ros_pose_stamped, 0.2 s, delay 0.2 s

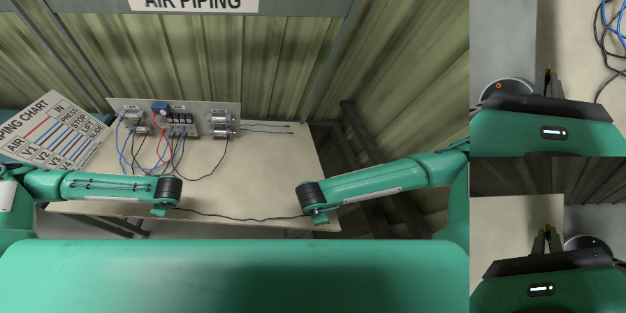R 317 -325 71, 4 -50 -87, -100 -9 1, 13. L 347 298 71, 9 48 -87, 98 -18 0, 13. Base. Head 0 53. Camera 128 0 691, 60 0 -80, 0 -100 0
right_pose: {position: {x: 0.3172, y: -0.3254, z: 0.0710}, orientation: {x: 0.714, y: -0.651, z: 0.187, w: 0.178}}
right_gripper: {position: 0.0127}
left_pose: {position: {x: 0.3473, y: 0.2981, z: 0.0710}, orientation: {x: -0.743, y: -0.619, z: -0.196, w: 0.162}}
left_gripper: {position: 0.0127}
base: {forward: 0.0000, left: 0.0000, turn_left: 0.000}
head: {pan: 0.002, tilt: 0.926}

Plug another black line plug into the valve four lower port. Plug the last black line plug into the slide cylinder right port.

right_pose: {position: {x: 0.3185, y: -0.3212, z: 0.0916}, orientation: {x: 0.736, y: -0.626, z: 0.192, w: 0.171}}
right_gripper: {position: 0.0000}
left_pose: {position: {x: 0.3480, y: 0.2935, z: 0.0919}, orientation: {x: -0.764, y: -0.593, z: -0.201, w: 0.156}}
left_gripper: {position: 0.0000}
